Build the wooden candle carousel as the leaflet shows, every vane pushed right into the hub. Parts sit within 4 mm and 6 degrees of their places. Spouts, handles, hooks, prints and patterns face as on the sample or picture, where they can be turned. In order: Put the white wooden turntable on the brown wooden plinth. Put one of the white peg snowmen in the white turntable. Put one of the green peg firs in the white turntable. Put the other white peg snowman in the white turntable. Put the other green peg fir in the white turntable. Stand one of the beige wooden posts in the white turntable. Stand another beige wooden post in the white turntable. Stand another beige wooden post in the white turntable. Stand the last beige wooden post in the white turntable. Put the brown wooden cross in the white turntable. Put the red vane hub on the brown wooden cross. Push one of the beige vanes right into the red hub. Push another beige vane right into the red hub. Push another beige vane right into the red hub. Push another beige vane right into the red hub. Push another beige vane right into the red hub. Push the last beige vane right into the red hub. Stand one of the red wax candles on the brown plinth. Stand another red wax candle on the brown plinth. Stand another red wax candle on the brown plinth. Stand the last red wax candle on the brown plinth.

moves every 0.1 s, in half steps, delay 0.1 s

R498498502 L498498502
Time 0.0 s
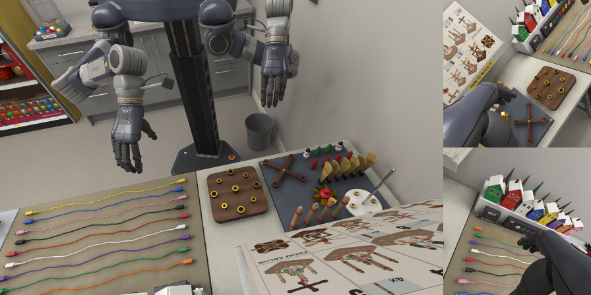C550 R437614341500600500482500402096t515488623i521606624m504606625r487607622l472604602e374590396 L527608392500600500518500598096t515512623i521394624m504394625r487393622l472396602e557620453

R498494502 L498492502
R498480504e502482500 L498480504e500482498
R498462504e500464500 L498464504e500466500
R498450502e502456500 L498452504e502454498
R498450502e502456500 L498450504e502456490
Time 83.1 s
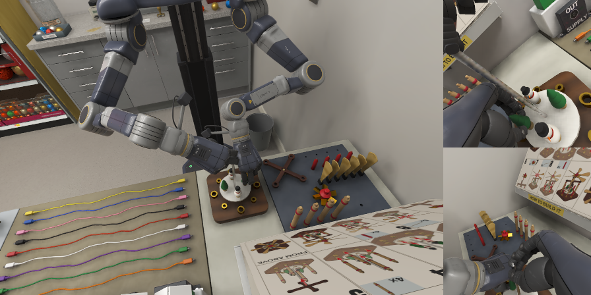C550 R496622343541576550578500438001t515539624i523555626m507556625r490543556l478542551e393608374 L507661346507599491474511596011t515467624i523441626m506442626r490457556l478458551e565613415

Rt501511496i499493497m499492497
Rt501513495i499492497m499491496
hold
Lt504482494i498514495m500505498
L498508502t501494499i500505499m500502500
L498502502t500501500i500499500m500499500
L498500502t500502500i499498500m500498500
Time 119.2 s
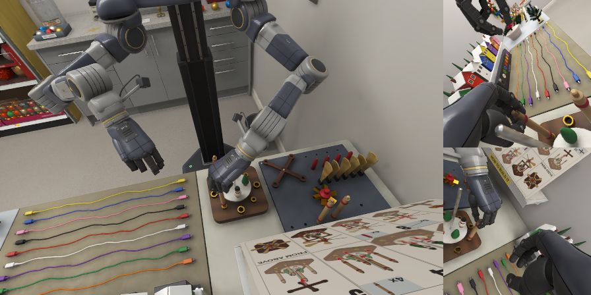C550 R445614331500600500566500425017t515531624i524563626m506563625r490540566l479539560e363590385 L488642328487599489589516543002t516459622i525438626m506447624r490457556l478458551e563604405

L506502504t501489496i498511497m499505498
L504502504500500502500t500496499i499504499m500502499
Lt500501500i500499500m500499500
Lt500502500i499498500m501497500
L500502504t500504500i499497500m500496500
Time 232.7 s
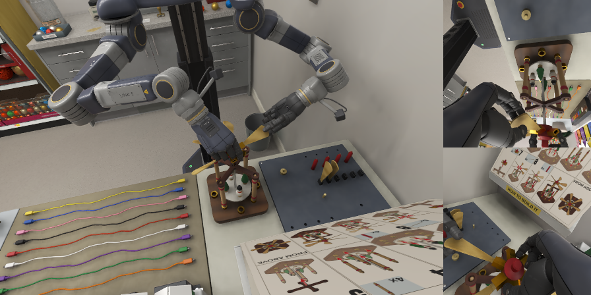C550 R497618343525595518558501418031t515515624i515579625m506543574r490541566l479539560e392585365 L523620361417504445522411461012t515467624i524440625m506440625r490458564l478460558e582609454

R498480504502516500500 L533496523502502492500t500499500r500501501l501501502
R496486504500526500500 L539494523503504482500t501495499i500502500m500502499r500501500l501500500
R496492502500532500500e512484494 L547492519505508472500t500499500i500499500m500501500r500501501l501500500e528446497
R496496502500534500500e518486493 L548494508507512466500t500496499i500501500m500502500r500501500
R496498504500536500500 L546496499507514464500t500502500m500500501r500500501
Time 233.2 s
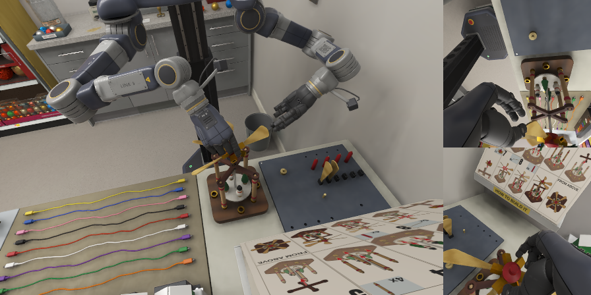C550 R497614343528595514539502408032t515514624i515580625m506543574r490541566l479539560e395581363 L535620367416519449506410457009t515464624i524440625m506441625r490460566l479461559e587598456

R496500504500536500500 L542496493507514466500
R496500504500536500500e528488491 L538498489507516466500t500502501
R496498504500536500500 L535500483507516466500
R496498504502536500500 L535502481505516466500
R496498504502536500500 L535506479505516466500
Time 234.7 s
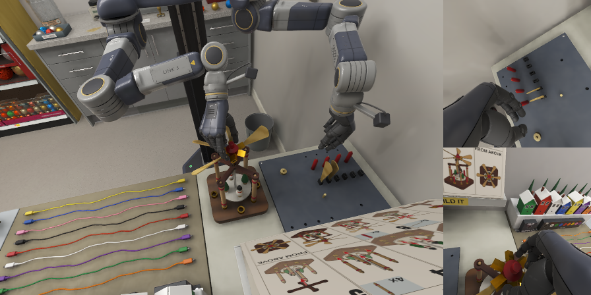C550 R497619343529595489457502410032t515514624i515580625m506543574r490541566l479539560e417581361 L570635353461591491415460465010t515465625i524441625m506441626r490460566l479461559e586570423

R496502502500500500500 L530524489505514466500
L528520491507514464500
Rt500499501 L524522493507514466500
L514522496505514470500
L506520498503512476500
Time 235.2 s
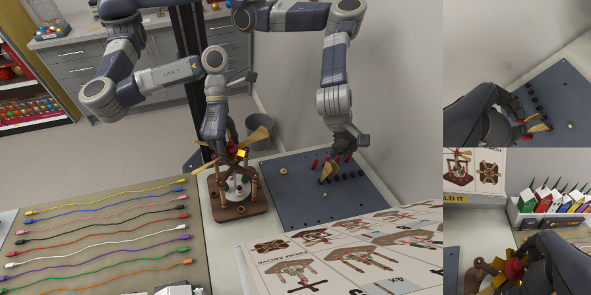C550 R496619343529595489457503410033t515514624i515580625m506543574r490541566l479539560e417582361 L579642350488599499404488475010t515465625i524441625m506441626r490460566l479461559e583569417

L500518500501508484500
L498518502
Rt500501500 L498510502
L498502502
Rt499501499
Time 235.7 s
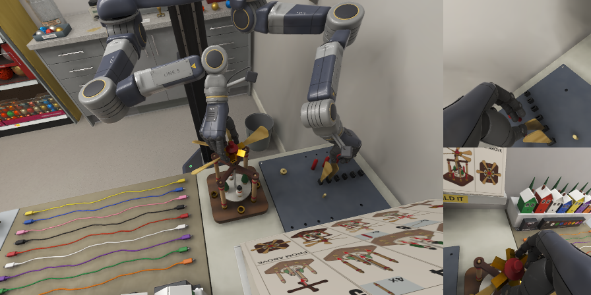C550 R496619343529595489457503410034t515513625i515580625m506543574r490541566l479539560e417581361 L581647350500600501402500481010t515465625i524441625m506441626r490460566l479461559e581571413

hold
L498500502
L498512502498500500500
L498524502
L498528500e494512492
L496526500
L496514502
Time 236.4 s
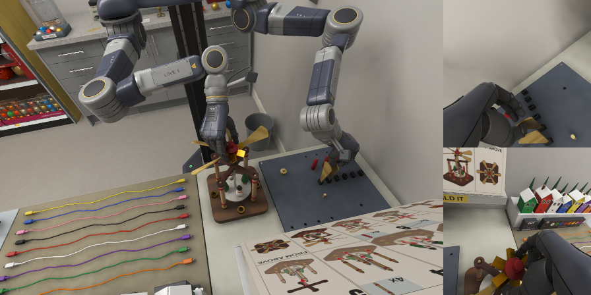C550 R497619343529595489457502410033t515514624i515580625m506543574r490541566l479539560e417581361 L581652350500600500402500481010t515465625i524441625m506441626r490460566l479461559e580573413

hold
L498498502
Rt500500501 L498498502t500494500i500504501m500506500
hold
Lt500494500i500506500m500506500
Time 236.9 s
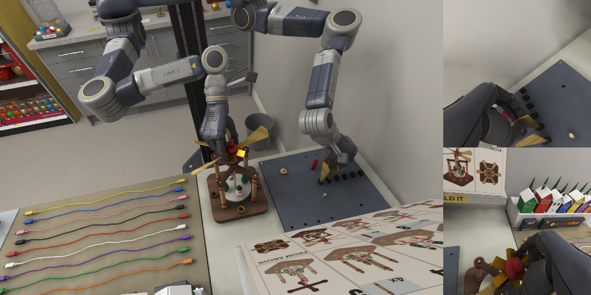C550 R497619343529595489457503410033t515513625i515580625m506543574r490541566l479539560e417581361 L581654350500600500402500481003t515462625i524443626m506445626r490460566l479461559e580574413

Lt500498499i500503499m500502499
Lt501494497i499504498m500503497r500500499
Lt501489496i499505498m499505497r500500497l500500497
Rt501501499 Lt501486495i499505498m499506497
Lt501487496r500500497
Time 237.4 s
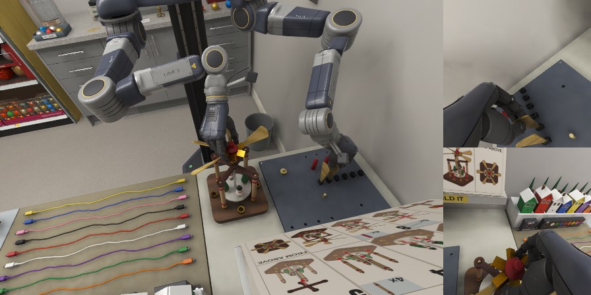C550 R497619343529595489457503410033t515513625i515580625m506543574r490541566l479539560e417581361 L581654350500600500402500481000t515460624i524446625m506446625r490460564l479461558e580574413

Li498506498r500500497l501499498
R498500502500498500500 L498490502r500500497l501499498
R498500502500492500500 L498478502r500500497l501499498
R496498500500484500500 L498462502r500500497l500500498
R496498500500476502500t499500500 L496448502
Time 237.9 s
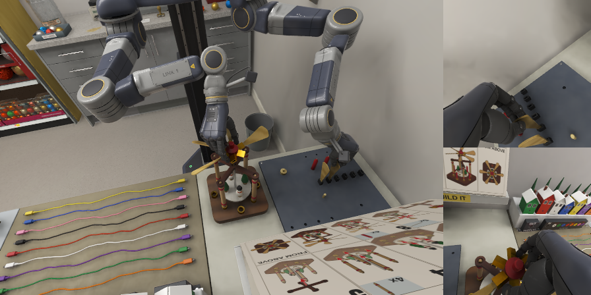C550 R497620343530595491463503407033t516514624i515580625m506543574r490541566l479539560e415581361 L581649350500600500402500481000t515460624i523446626m506446625r490460560l479460554e581572413

R498498500500468502500e464494499 L494440512r500499497l500500498e504464512
R498498500500462500500 L493434528e513456524
R496498500500462500500 L491430542e515456532
R498498500498462502500t499500501 L487428546r499499499l500499499
R500498500500462502500 L489440542500498504500
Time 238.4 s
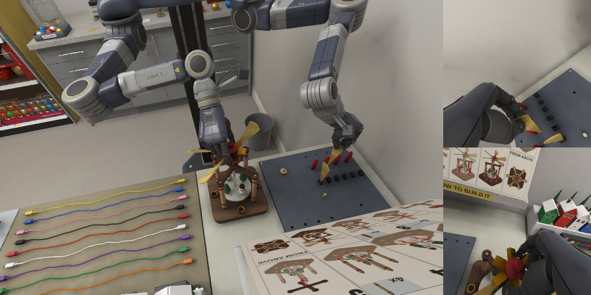C550 R497619343529596500495502400033t515514624i515580625m506543574r490541566l479539560e405581361 L579632357500600500402500481000t515459624i523446626m506446625r490459557l479459552e584561421

R498498500500462500500e464502507 L491460530498494510500
R498498498500462500500t499500500 L489476518499490518500r500498499
R498500498500462500500 L482484513499486526500
R500500500500462500500e470502507 L476490511497484532500
R500498500500460502500 L470492509495484534500
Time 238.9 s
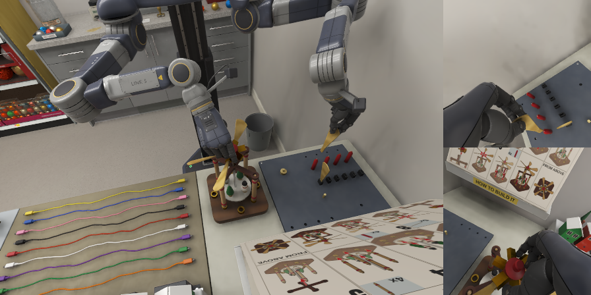C550 R497619343526596511531503405033t515513625i515580625m506543574r490541566l479539560e396581363 L575625363481598497406481472000t515459624i523446626m506446625r490457556l478459551e588560428

R498498500500462502500 L466492509497484534500
R498498500500466500500 L466494509497484534500e506518514
R498498500500472500500 L466494509497484534500
R500498502500480500500 L464494509497484534500
R500498502500488500500 L464496509497484534500
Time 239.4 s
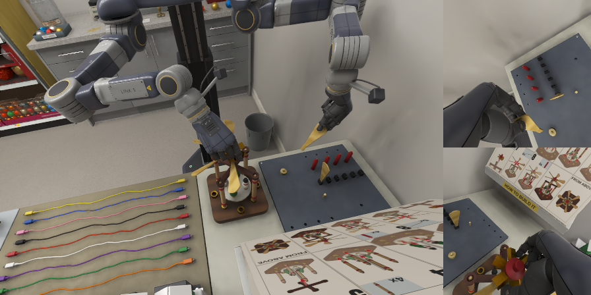C550 R497619343521596518556503417033t515513625i515580625m506543574r490541566l479539560e393582364 L566623364455589490420455460000t515459624i523446626m506446625r490457556l478459551e590564433

Rt500500499 L462496509497484534500
L462496507495484534500
L462496507495484532500e505528522
L460496509497484532500
L460496509497484534500
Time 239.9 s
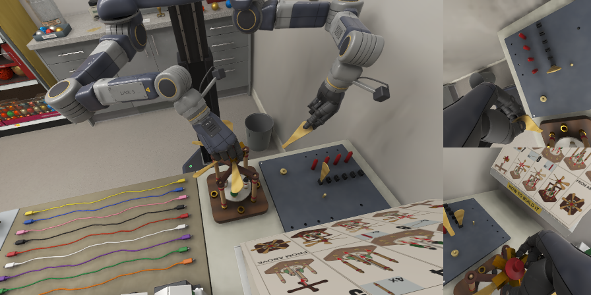C550 R497619343520596519558503419033t515514624i515580625m506543574r490541566l479539560e393582364 L554622366430568477448430451000t515459624i523446626m506446625r490457556l478459551e592575440

Rt500500501 L460496507497484534500
L460496507497482532500
L460496507497482532500
L462496507495484534500
L462496505495484534500
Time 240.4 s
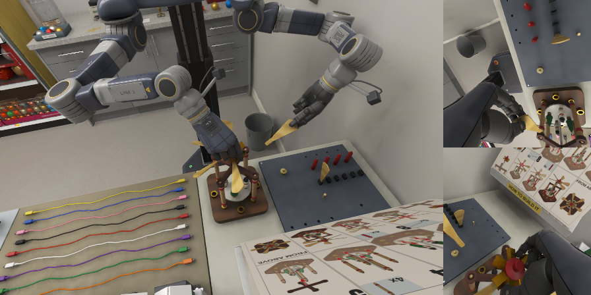C550 R497619343520596519558503419033t515513625i515580625m506543574r490541566l479539560e393582364 L543620366417542463481417448000t515459624i523446626m506446625r490457556l478459551e591588447

L460498505497484534500
L462498505497484532500e485548527
L464500503495484532500t500489495e483548529
L468500501497486530500
L474500497497488526500
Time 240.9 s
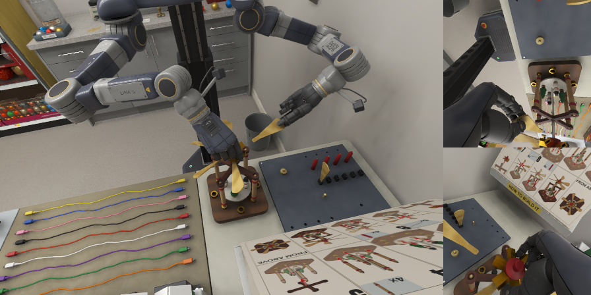C550 R497619343520596519558504419033t515513625i515580625m506543574r490541566l479539560e393582364 L534619366415515449515415450000t514459624i523446626m506446625r490457556l478459551e587601455

L478500495497492518500
L478500493
L482500493500500502500
hold
hold
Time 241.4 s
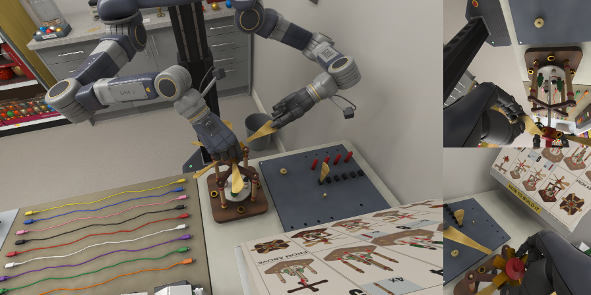C550 R497619343520596519558504419033t515513625i515580625m506543574r490541566l479539560e393582364 L529619364416507446524416452000t514460623i523446625m506446625r490457556l478459551e584606455

hold
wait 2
R498500502500500494500 L494498502504498496500
R498502502500500490500e486508506 L490496502506498492500
Re490504504 L486496502508500492500
R496498500500502498500 L486496502508500492500
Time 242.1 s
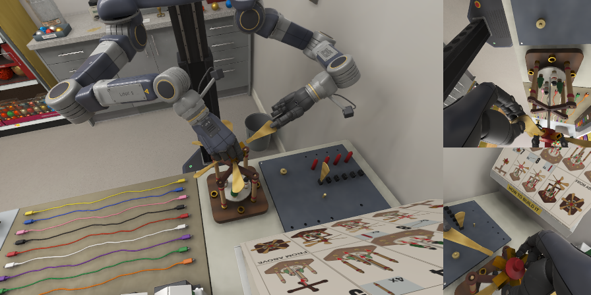C550 R497619343524595519559501419033t515513625i515580625m506543574r490541566l479539560e391583365 L529619364417510445523416450000t514460623i523446625m506446625r490457556l478459551e585604454

R498498500 L488498500
R500500502500500500500t501500499 L490498498502498498500
R502500504 L490500496
R502498506 L490500496
hold
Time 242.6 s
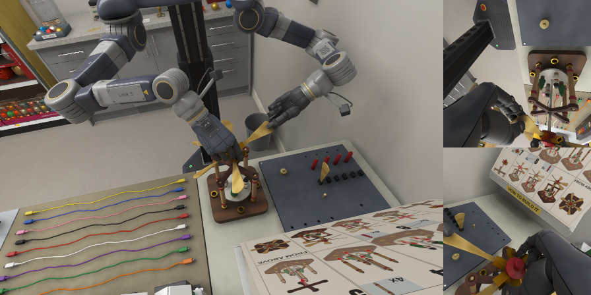C550 R497620343524595519558501419034t514513624i515580625m506543574r490541566l479539560e392583365 L526619364418516445520418447000t514459623i523446625m506446625r490457556l478459551e586602452

Rt501501500 L494498500
hold
Rt502501500
Lt501486496i499507497m500508497
Rt503502501 L494498496500502500500t503476490i498512494m499512493r500500501
R502498504 L492498494500504498500t504470486i497515493m499515492
R502498506i501499500 Lt504470485m499515491r499500500
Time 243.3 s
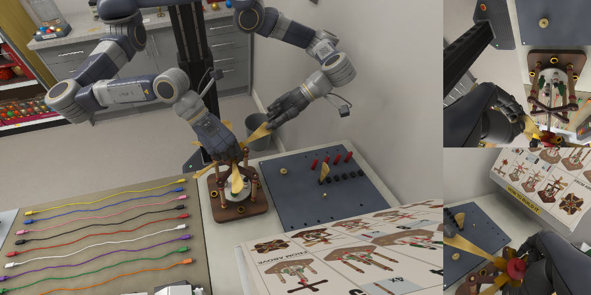C550 R497620343524595519558501418034t514513624i514580625m506543574r490541566l479539560e392583365 L525619363417516446519418446000t514459624i524447625m505447625r490457556l478459551e586602451

R504498506 L492498496i496515493r500500499
R504498508t504502500 L490498496
R506498510i502499500 L488498494
R508496510 L484498493i499517492
R508496510t505502500i502498500 L482500491
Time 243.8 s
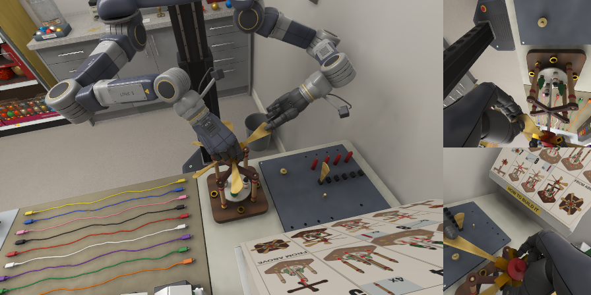C550 R498620343524595518558501418035t513513624i514581625m506543574r490541566l479539560e392583365 L524619362417517447518418446000t514458623i522446625m506447625r490457556l478459551e586601449

L480500491
Ri502497500 L482500491i493513494m499516491
Rt507503500 L482498493
Ri502496500 L482498493
R506498512t508503500i503496500 Lt505471485i494515493m500517491
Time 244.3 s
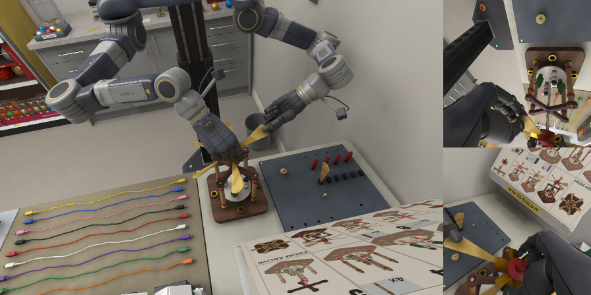C550 R498620343524595518557501418035t513513624i514581625m506543574r490541566l479539560e392583364 L522619361417517447518418446000t513458623i525447625m504446625r490457556l478459551e586601447

R508496514m501500501 L486498494
Rt509503500i503496500
Ri502495500
hold
Rt510504500 Lt506473486i498517492
R506496512 L490498496498500502500
R502498510t511505500m499501500 L492500498498502504500
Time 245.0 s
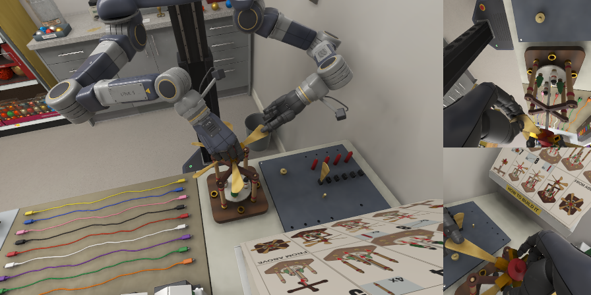C550 R498620343524595518557501418035t513513624i515581625m507543575r490541566l479539560e392583364 L522619360417517447518418446000t514458623i526447625m506446625r490457556l478459551e586601447

R500498506i503495500 L494502498500502506500
R498498502i503495501m499500500 L496504498500502506500
R496498502 L498504500500502506500t504478490i493512495m499513493
Ri501495500 Lt501492497i497503499m500505498
Rt503505500 Lt500501500i501499500m500499500
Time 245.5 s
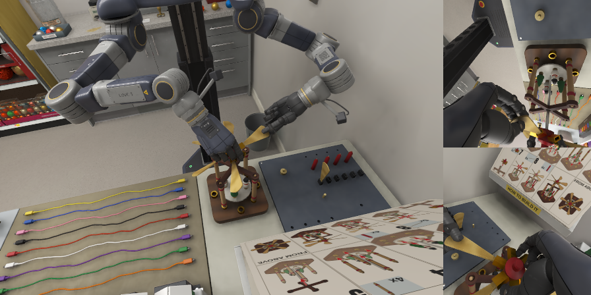C550 R497620343524595519558501419034t520513624i517579626m506544575r490541566l479539560e391584365 L523620360416513448521419446000t514459623i527448625m507445625r490457556l478459551e585603447

Rt502505500 Lt500502500i502498500m499498500
Rt501505500i500497500 Lt500503500i502497500m499497500
Rt499504500i499498500 Lt500504500i501496500m499496500
Rt498503500 Lt501505500i498495500r500501502l500501501
Rt497502500i499499500 Li497496500r500502506l500502505
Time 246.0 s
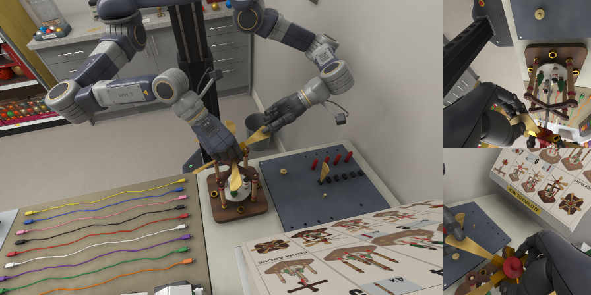C550 R497620343524595519558501419030t521516625i516578626m506544575r490541566l479539560e391584365 L522620360416513448521419446004t514462624i529444625m506442626r490457556l478459551e585603447

Rt496501499i499500499 Lt501503501r500501505l500501504
Li497499501r500501503l500501503
Rt497500499 Li498499500r500500502l500500502
Rt497499500i500501500 Lr500500502
R498496500 L500498504i499500500r500500502l501500502
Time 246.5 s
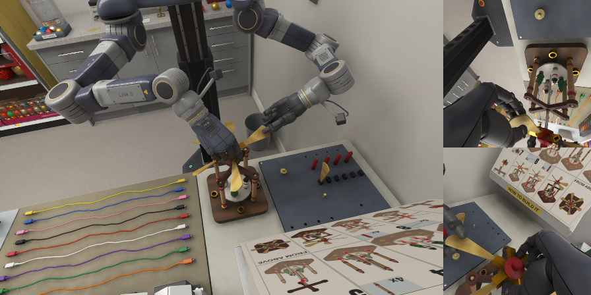C550 R497620343524595519558501419030t516516624i515578625m506544575r490541566l479539560e391584365 L522620360416513448521419446012t515467625i524440625m506440626r490459562l478460556e585603447

R498488502t498499500 L508498510r500500502
R498478502t499499500 L519498515r500500502l500500502e506492514
R498476502500508500500 L527496521500502498500l500500502
R498478504500516500500t501499500i500501500 L537496525500504496500t500499500i500501500m500501500r500501502
R498486504500526500500e508480494 L547494522500510488500
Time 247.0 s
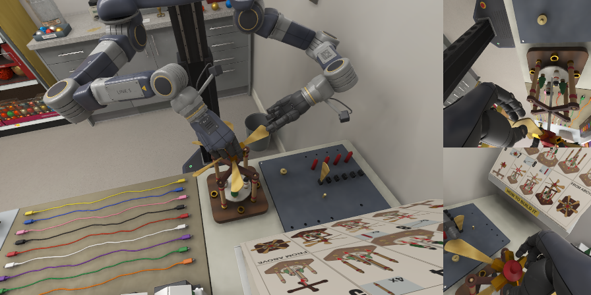C550 R497616343525595518556501417032t514515624i515579625m506544575r490541566l479539560e392582364 L526620363415513448520419446012t515467625i524440626m506440626r490459565l478461559e586602450

R496492502500532500500 L555492518501516480500
R496496502502534500500 L550490504503518472500
R496496504502536500500 L540492493503518468500
R496498504500536500500 L530494485501516466500
R496500504500536500500 L525496481501516464500
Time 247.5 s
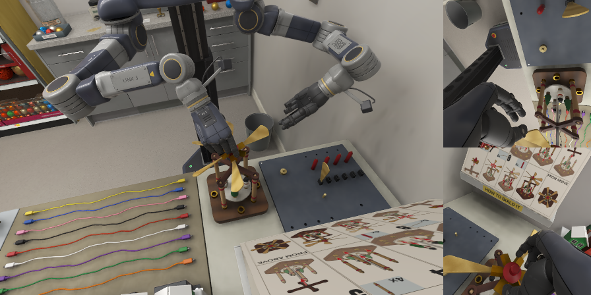C550 R497614343530595510527502404033t515514624i515580625m506544575r490541566l479539560e397578362 L541619365414534462493418443010t515466625i524441626m506441626r490460566l478461559e590589445

R496500504500536500500e530488493 L523498481503516464500e502442452
R496500504500536500500 L523498481503514464500e498444452
R496498502500534500500 L523502479501516466500e494452452
R498498502500534500500 L523506479501516466500
R498498504500536500500 L525508479503516466500
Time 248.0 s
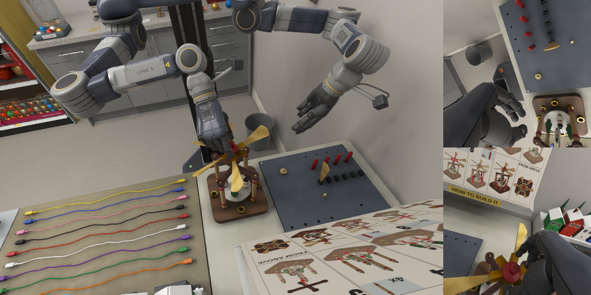C550 R497614343532595500494502400033t515514624i515580625m506544575r490541566l479539560e406576361 L548620360425561475458427446010t515466625i524441626m506441626r490460566l478461559e590575433

R498500506502536500500 L527512479503516466500
R498502504502534500500 L529518479503516466500
R498506502500532500500e538496499 L529522481501518464500
R498512504500524500500 L531528483501518464500
R496516504500514500500 L531534483503518466500
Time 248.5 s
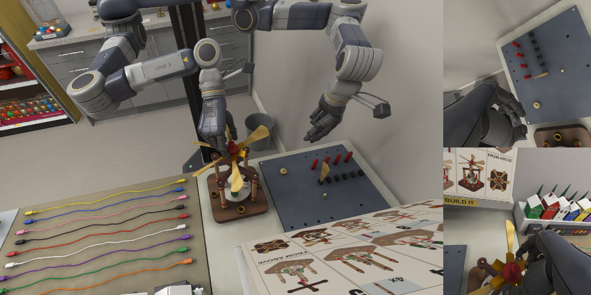C550 R497615343530595491463503407033t515514624i515580625m506544575r490541566l479539560e416576360 L558626354446583487429447454010t515466625i524441626m506441626r490460566l478461559e586569423

R496520502500506500500 L531536483503518466500e483486469
R498520500500502500500 L532536485501518466500
R498512502 L530534487501516466500
L528534489503516466500
L524532491503518466500
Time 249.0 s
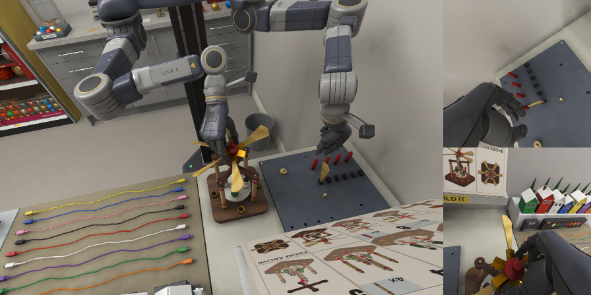C550 R497619343530595489458503409033t515514624i515580625m506544575r490541566l479539560e417578360 L567635350470595496411470465010t515466625i524441626m506441626r490460566l478461559e583567416

L518528491503518468500
L510526496501516470500
Rt499499501 L504524498501514476500e483500477
L500522500500508486500
L500518502500504492500
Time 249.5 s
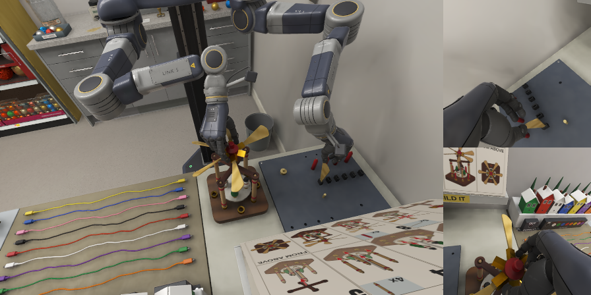C550 R497619343530595490458503409034t515513624i515580625m506544575r490541566l479539560e417578360 L573645348498600501402499480010t515466625i524441626m506441626r490460566l478461559e578568409

L498510504
Rt500501500 L496502502
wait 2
L498498502
Rt500501499
L498506502
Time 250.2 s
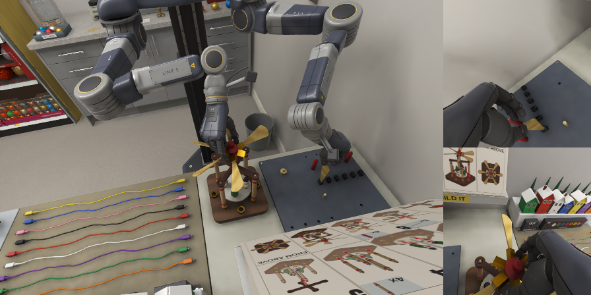C550 R497619343530595490458503409034t515513625i515580625m506544575r490541566l479539560e417578360 L573647348501600501402501481010t515466625i524441626m506441626r490460566l478461559e578569409

L498518502498498502500
L500526502
Rt499501500 L500528504
L498522502
hold
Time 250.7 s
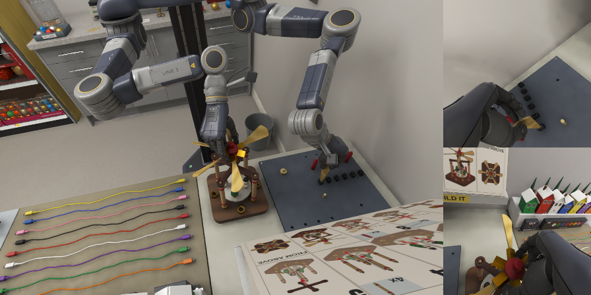C550 R497619343530595490458503409033t515514624i515580625m506544575r490541566l479539560e417578360 L573653348500600500402500481010t515466625i524441626m506441626r490460566l478461559e578573409

L498500502
Lt500495500i500505500m500505500
Lm500506500
Lt500494500i500506500m500506500
Lt500495500i500506500m500505500
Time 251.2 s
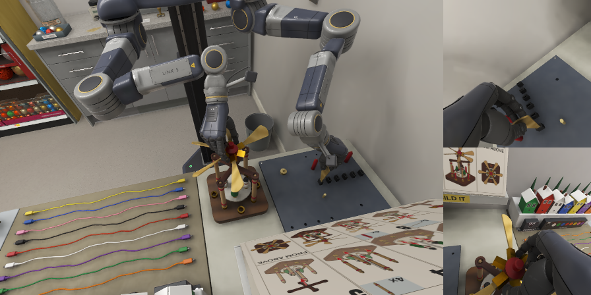C550 R497619343530595490458503409033t515514624i515580625m506544575r490541566l479539560e417578360 L573653349500600500402500481002t515462625i524445626m506446626r490460566l478461559e577573409

Lt500497499i499502499m500502499
Lt501492497i499503498m500504497r500500499l501500499
Lt501487495i498505497m500505496r500500497l501500497
Rt500500501 Lt502485494i499504497m500505497
Lr500500497
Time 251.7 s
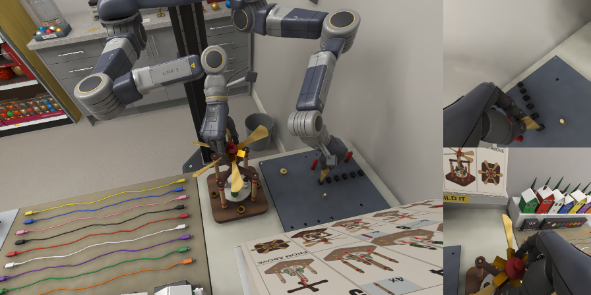C550 R497619343530595490458503409033t515514624i515580625m506544575r490541566l479539560e417578360 L573653348500600500402500480000t515462625i523448626m506448625r490460564l479461558e578573409

L496498502r500500497l500500498
Lt501488496i499506497l500500498
Lr500500497l500500498
Lr500500497l500499498
Rt500501499 L498496502
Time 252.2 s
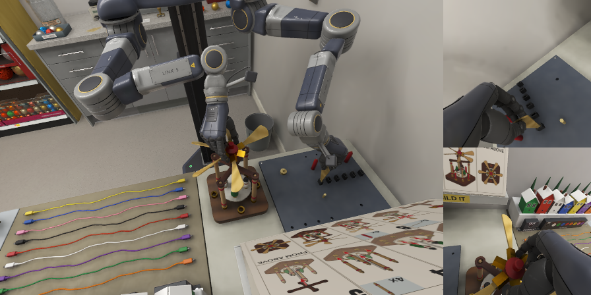C550 R497619343530595490458503409034t515514625i515580625m506544575r490541566l479539560e417578360 L573654349500600500402500481000t515460624i524447625m507447625r491460560l479460555e577573409

R498500500500496500500 L498484502r500499497l500499498
R498500500500488500500 L498470502
R496498500500480500500 L498456502e502474500
R496498500498472502500 L496444504r499499499l500499498e502462504
R496498500498466502500 L493436518
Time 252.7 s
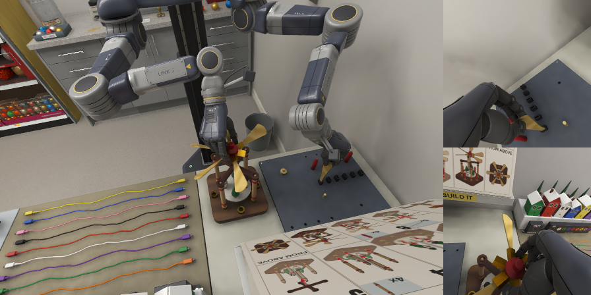C550 R497619343530595493469503405033t515514624i515580625m506544575r490541566l479539560e414578360 L573646349500600500402500480000t515460624i524447625m507447625r491459557l479459552e578570410

R496500500500462502500 L491432534
R498498500500462500500t500499500e456494503 L491428544r500498499
R498498500500462500500 L490434548
R498498500500462502500 L491450536500496506500
R500498500500462502500 L493468524500492514500e511484524
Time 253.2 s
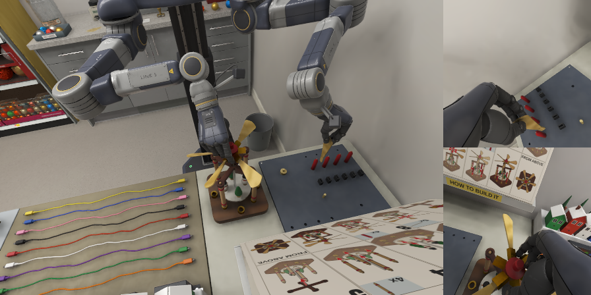C550 R497619343529596503504502400034t515513624i515580625m506544575r490541566l479539560e403577361 L571629358499600500402499480000t515460624i524447625m507447625r490457556l478458551e582559417

R500500500500462500500 L488480514499488524500e513492526
R498500500500462500500 L484486511497486530500
R498498500500462500500 L478488511497484534500
R500498500500462502500 L474490511497484534500
R500498500500464502500t499500500 L474492509497484534500
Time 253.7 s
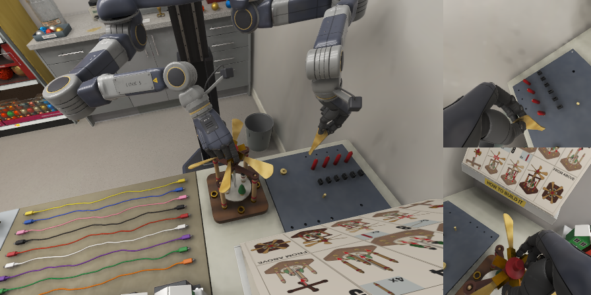C550 R497619343524596514542503409034t515513624i515580625m506544575r490541566l479539560e394579363 L565624362471596495410471467000t515460624i524447625m507447625r490457556l478458550e587560426

R498498500500468500500 L472492509497484534500
R498498500500478500500e492500502 L470492509497484532500
R498500502500486500500 L468492509497484532500
R498500502500492500500 L468492509497482534500e509524522
L468492509497482534500t502488496
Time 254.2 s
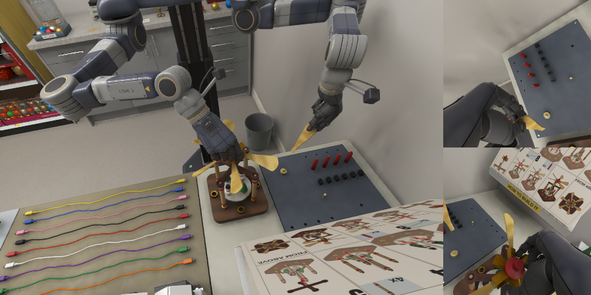C550 R497619343520596519559504419034t515513624i515580625m506544575r490541566l479539560e392579364 L557622363444582486430445456000t515460624i524447625m507447625r490457556l478458550e590567432

Rt500501500 L468492509497484534500
L466494509497484534500
L464496509497484532500
L464496509497484532500
L466496509497484534500
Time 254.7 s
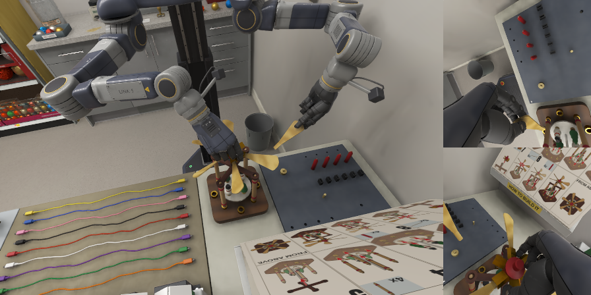C550 R497619343520596519559504419034t515514624i515580625m506544575r490541566l479539560e392579364 L548620365426563475455427449000t516460624i524447625m507447625r490457556l478458550e591574438

L466496509497484534500e501538530
L466498509497484534500
Rt500500501 L466500507497484532500
L466500507497484532500
L468502507497484534500
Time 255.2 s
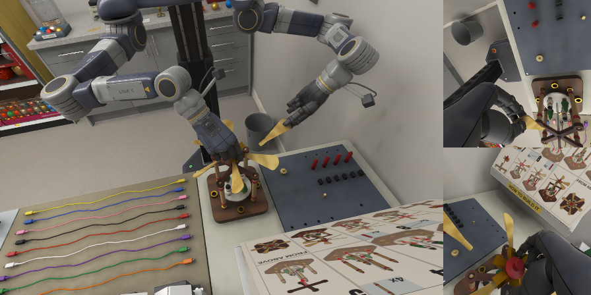C550 R497619343520596519559504419034t515513625i515580625m506544575r490541566l479539560e392579364 L539619366415537461488416446000t516460624i524447625m507447625r490457556l478458550e591586446

L470502505497484534500
L472502505497484532500
L478502501497486528500
Rt500500499 L482502499499490522500
L482502495498494512500
